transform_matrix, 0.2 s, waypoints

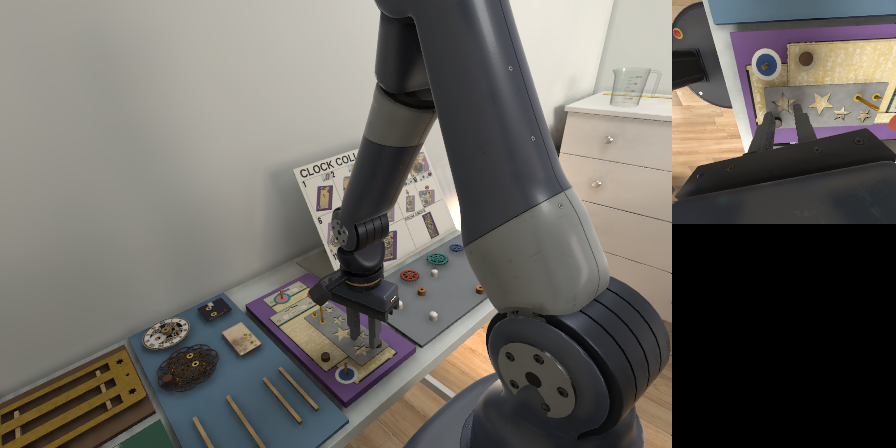R 369 -24 48, 0 0 -100, 97 26 0, 29. Base. Camera -15 310 537, 71 -54 -46, -63 -77 -7
matrix: -0.260 0.966 0.003 0.369 0.966 0.260 0.000 -0.024 0.000 0.003 -1.000 0.048; gripper: 0.029
base: 0.000 0.000 0.000

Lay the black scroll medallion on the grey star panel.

matrix: -0.662 0.749 0.003 0.417 0.749 0.662 0.005 0.059 0.002 0.006 -1.000 0.053
base: 0.001 0.000 0.000
